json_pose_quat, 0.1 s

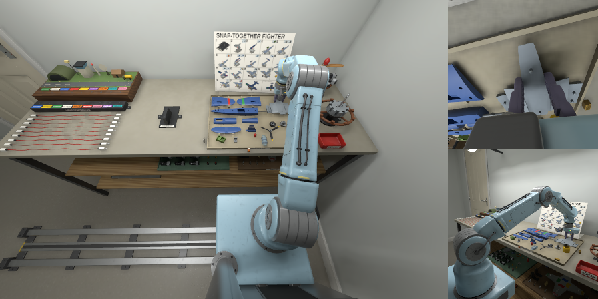R 718 -125 27, 0 0 -100, 0 -100 0, 31. Base. Camera 9 184 620, 53 0 -85, -1 -100 0
{"arm": {"position": [0.718, -0.125, 0.027], "rotation": [0.000, -1.000, -0.001, 0.002], "gripper": 0.031}, "base": [0.000, 0.000, 0.000]}

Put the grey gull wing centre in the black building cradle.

{"arm": {"position": [0.718, -0.125, 0.043], "rotation": [-0.001, -1.000, -0.001, 0.002], "gripper": 0.000}}
